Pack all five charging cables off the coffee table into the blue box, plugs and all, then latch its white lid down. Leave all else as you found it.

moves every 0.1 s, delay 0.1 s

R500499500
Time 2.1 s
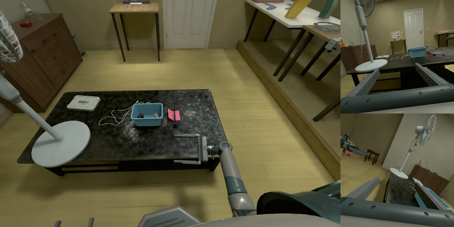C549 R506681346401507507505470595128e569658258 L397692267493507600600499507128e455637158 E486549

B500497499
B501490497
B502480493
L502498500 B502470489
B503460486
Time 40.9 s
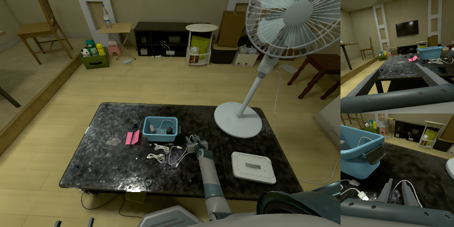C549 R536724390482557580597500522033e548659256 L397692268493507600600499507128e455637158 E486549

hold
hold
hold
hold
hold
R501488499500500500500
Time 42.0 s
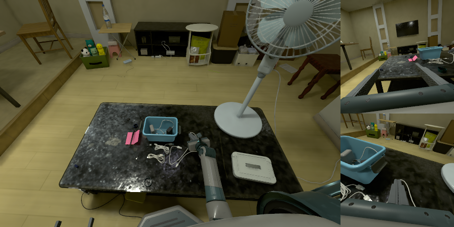C549 R536709388480556580597500524000e546659250 L397692267493507600600499507128e455637158 E486549

R501442494502498501500e497499488
R500441495502498501500e497499493
R499437497503498501500e498499498
R498434499503498501500e498500504
R497431501502497501500e499500510
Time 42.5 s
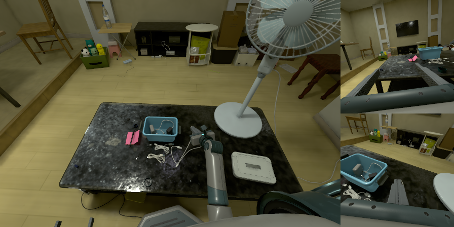C549 R536684386477554581596500527000e545658247 L397692267493507600600499507128e455637158 E486549

R496430503502497501500e500500517
R496430503502496501500
R496431503502496501500
R496430503502496501500e484497533
R496430503502497501500e481495538
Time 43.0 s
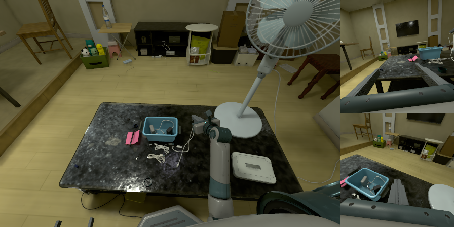C549 R534656387473551581595500531000e544658256 L397692267493507600600499507128e455637158 E486549

R496430503502497501500
R496430503502497500500
R497430503502496500500
R497430503502496501500e485484557
R496430503502496501500e483480560
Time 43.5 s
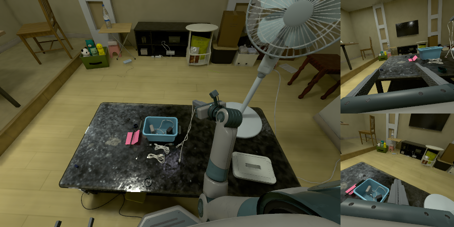C549 R532627388469549581593500536000e539655276 L397692267493507600600499507128e455637158 E486549

R495430503502497501500e485476563
R494430503502497501500e494474565
R494430503502496501500e498470566
R490430504503496501500e497465565
R484432504503495501500e493461562
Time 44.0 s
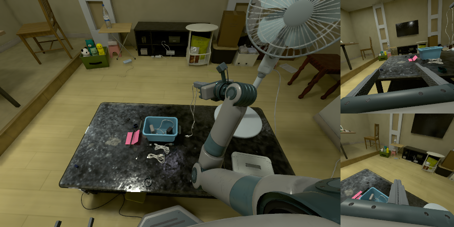C549 R530599390464546581591500541000e535643302 L397692267493507599600499507128e455637158 E486549

R476436505503494501500e488460554
R468441506503494502500e483461545
R458450507503493502500
R450461507504492502500
R443473507504492502500
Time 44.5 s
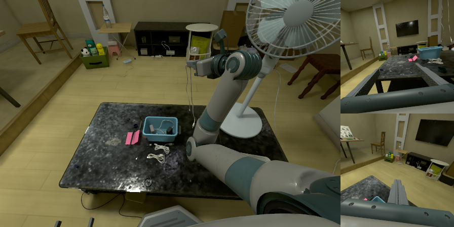C549 R516576393456542580588500548000e528628320 L397692267493507599600499507128e455637158 E486549

R439482507504492503500e470492495
R437488508504492503500e471496490
R438491508504492503500e480500490
R445493507504493502500e485501491
R455495505503495502500e489501492
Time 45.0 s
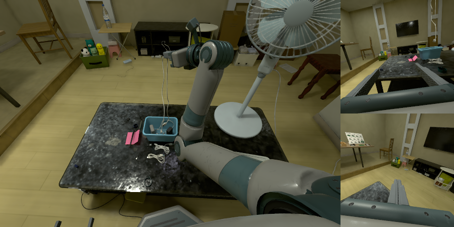C549 R491571397446536576582500558000e518626317 L397692267493507599600499507128e456637158 E486549

R471496502
R485497500502498501500
hold
hold
hold
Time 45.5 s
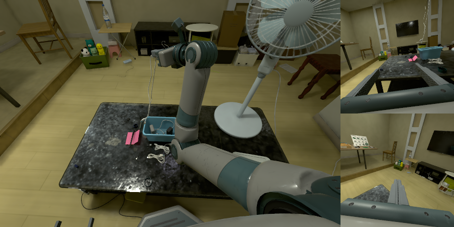C549 R483570397444534575580499560000e515626316 L397692267493507599600499507128e456637158 E486549

hold
hold
R502500499
R503500499
hold
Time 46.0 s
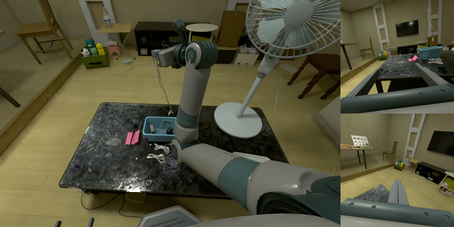C549 R483571397444534575580499560000e516626316 L397692267493507599600499507128e456637158 E486549

R502499499
hold
hold
hold
hold
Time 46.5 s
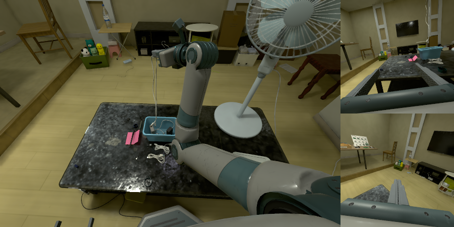C549 R484571397444534575580499560000e516626316 L397692267493507599600499507128e456637158 E486549

hold
hold
hold
hold
hold
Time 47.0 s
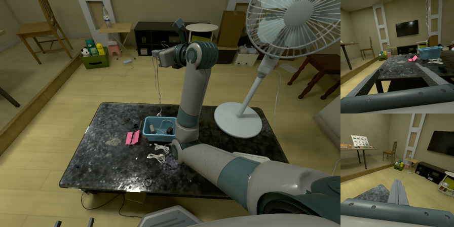C549 R484571397444534575580499560000e516626316 L397692267493507599600499507128e456637158 E486549

hold
hold
hold
hold
hold
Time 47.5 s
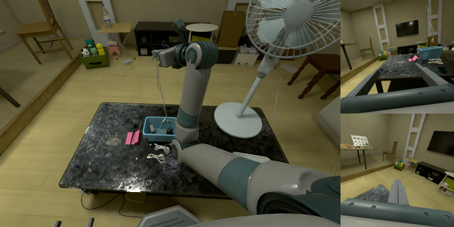C549 R484571397444534575580499560000e516626316 L397692267493507599600499507128e456637158 E486549

hold
hold
hold
hold
hold
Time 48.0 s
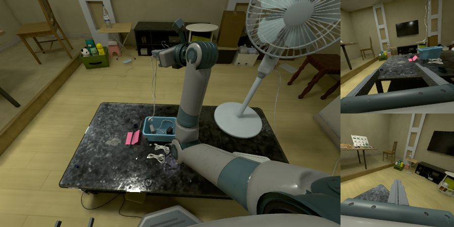C549 R484571397444534575580499560000e516626316 L397692267493507599600499507128e456637158 E486549

hold
hold
hold
hold
hold
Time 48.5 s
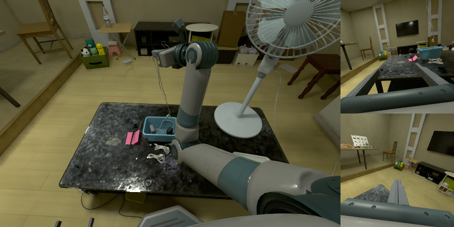C549 R484571397444534575580499560000e516626316 L397692267493507599600499507128e456637158 E486549

hold
hold
hold
hold
hold
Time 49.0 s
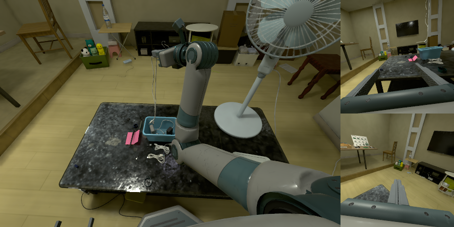C549 R484571397444534575580499560000e516626316 L397692267493507599600499507128e456637158 E486549

hold
hold
hold
hold
hold
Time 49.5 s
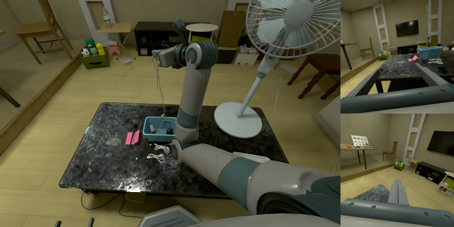C549 R484571397444534575580499560000e516626316 L397692267493507599600499507128e456637158 E486549

hold
hold
hold
hold
hold
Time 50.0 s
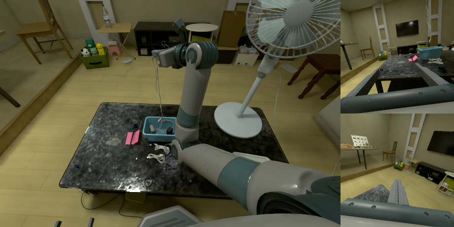C549 R484571397444534575580499560000e516626316 L397692267493507599600499507128e456637158 E486549

hold
hold
hold
hold
hold
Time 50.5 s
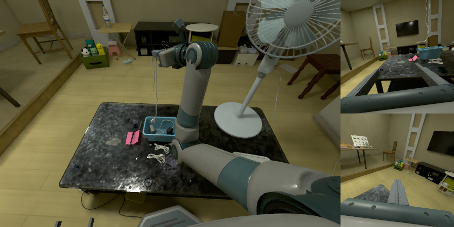C549 R484571397444534575580499560000e516626316 L397692267493507599600499507128e456637158 E486549

hold
hold
hold
hold
hold
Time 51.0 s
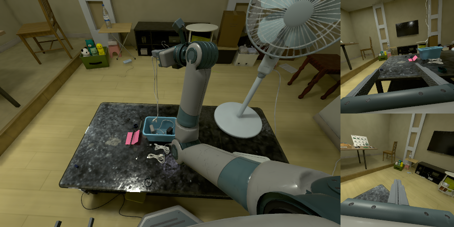C549 R484571397444534575580499560000e516626316 L397692267493507599600499507128e456637158 E486549

hold
hold
hold
hold
hold
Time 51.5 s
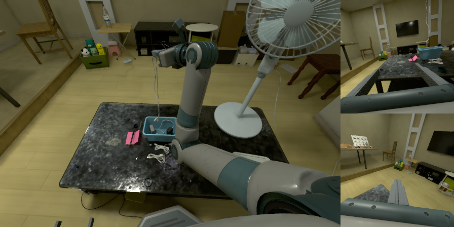C549 R484571397444534575580499560000e516626316 L397692267493507599600499507128e456637158 E486549

hold
hold
hold
hold
hold
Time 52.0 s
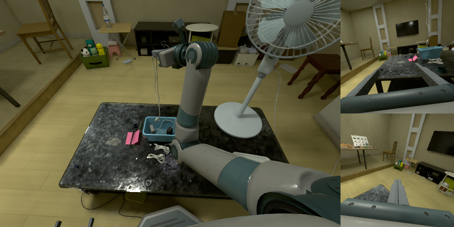C549 R484571397444534575580499560000e516626316 L397692267493507599600499507128e456637158 E486549

hold
hold
hold
hold
hold
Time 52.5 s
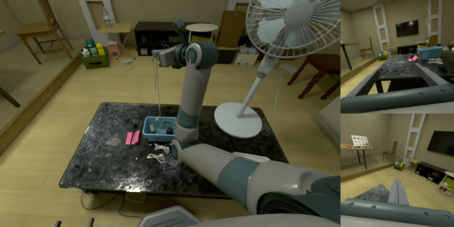C549 R484571397444534575580499560000e516626316 L397692267493507599600499507128e456637158 E486549

hold
hold
R501513499499500500500
R501529499498500499500
R501548499497500498500e509527472
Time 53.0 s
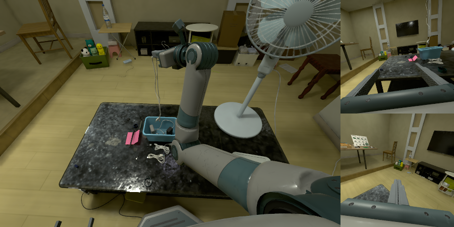C549 R484574397444535575580500560000e516628314 L397692267493507599600499507128e456637158 E486549

R501558499496500498500e512531466
R501565499496500497500e522534465
R502567499496500497500e524533464
R506565500496500497500e525530466
R512562500496500498500e524526468
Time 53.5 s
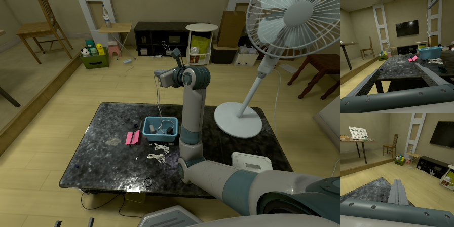C549 R484600397445541573580500560000e524641300 L397692267493507599600499507128e455637158 E486549

R519557501496500498500e525522472
R525555501496500498500e527520475
R528553502497500498500e527518477
R527554502497500497500e526516478
R521555502496500497500e522514478
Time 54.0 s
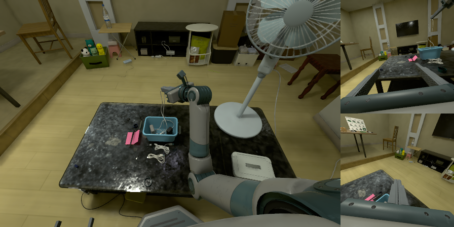C549 R493623398447546571580501560000e534649289 L397692267493507599600499507128e455637158 E486549

R513556502496500497500e516511479
R504557503496501497500e509508480
R496558503496500496500
R490558502495500496500
R487557502495500496500
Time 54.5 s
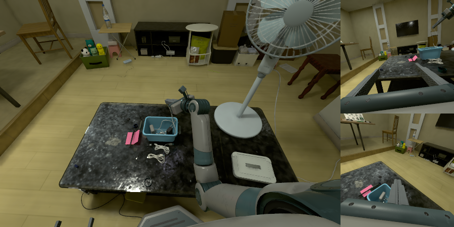C549 R494647400449553567580500560000e538653281 L397692267493507599600499507128e455637158 E486549

R485557502495501496500e494502489
R484556503496500497500
R482553503496500497500
R481550502496500497500
R479546502497500497500
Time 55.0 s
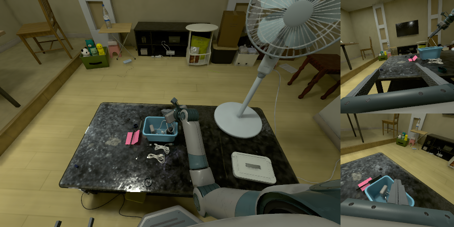C549 R487670401451560564580501560000e535653278 L397692267493507599600499507128e455637158 E486549

R479543502497500497500e495499503
R478540503497500498500e497498506
R477539503497500498500e501498509
R476539503497500498500e497496510
R476539502497500498500e498495512
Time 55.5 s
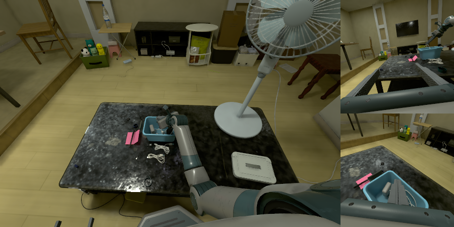C549 R478687403454564561580501560000e533652281 L397692267493507599600499507128e455637158 E486549

R477536502498500498500e496495513
R480531502498500498500e498495514
R487521501e500497510
hold
hold
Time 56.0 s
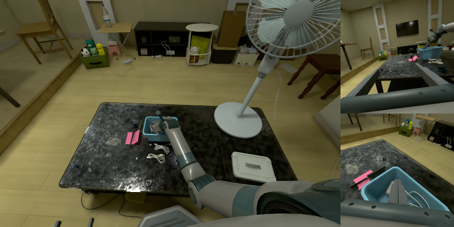C549 R471699404455567559580500560000e532650285 L397692267493507599600499507128e456637158 E486549

hold
R500499500
hold
R500499500500500500520
hold
hold
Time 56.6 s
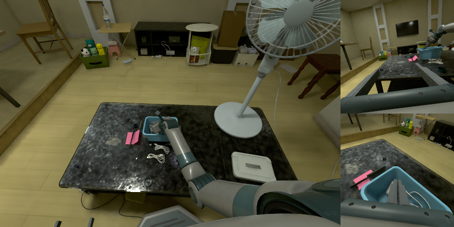C549 R470700404455567559580500560020e532650286 L397692267493507599600499507128e456637158 E486549

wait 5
R500499500
hold
hold
R502487497501500501500
R504473494502500502500
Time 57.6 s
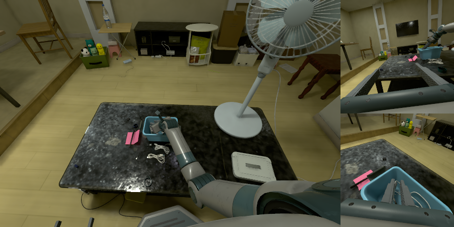C549 R470699404455567559580500560020e532650285 L397692267493507599600499507128e456637158 E486549

R507459490504500502500
R508454484505498503507
R510465471504495503500
R510481458504491503507
R509498445503487503500
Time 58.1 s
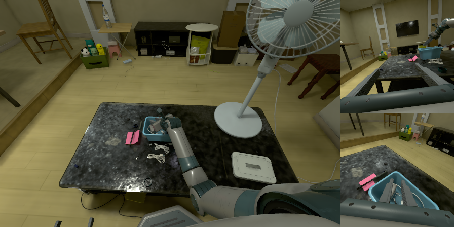C549 R473685398451563561578500562034e536654276 L397692267493507600600499507128e456637158 E486549

R508508437502484503507
R508512433502482502500e551512462
R507515432501482502500e553508464
R507524437501483502500
R506535443501485502500
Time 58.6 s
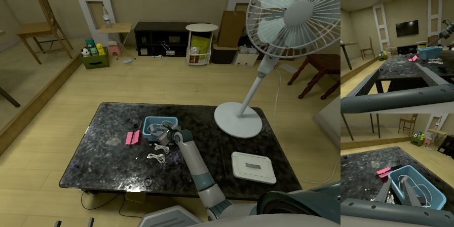C549 R476688372438559551563499578041e554659260 L397692267493507600600499507128e455637158 E486549

R506546452501487502500
R505551459500489502500
R505547468500491501500
R504538476500494501500
R503524485
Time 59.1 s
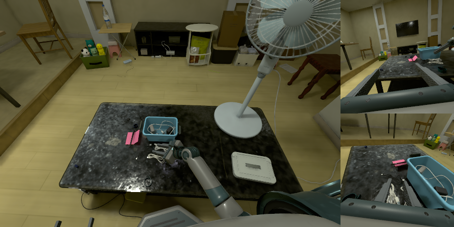C549 R478707355429558540549500587041e567659253 L397692267493507600600499507128e455637158 E486549

R502512492500498500500
hold
hold
hold
R496507502
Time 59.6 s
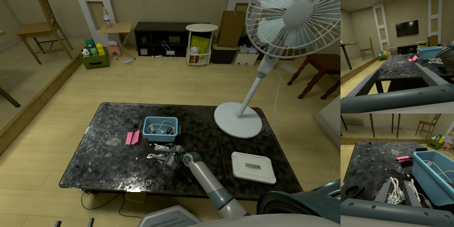C549 R478711352428557539547500588041e568658253 L397692267493507600600499507128e455637158 E486549

R492515504
R488523505e492501514
R488526506
R490524505
R492519504
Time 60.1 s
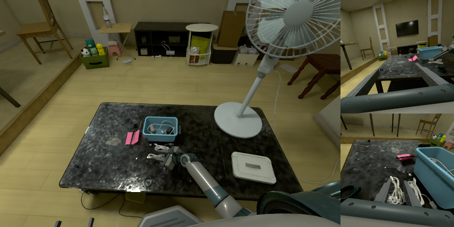C549 R474719354428557539547500588041e565659258 L397692267493507599600499507128e455637158 E486549

R494516502
R496514502500500500500
hold
hold
R500502500
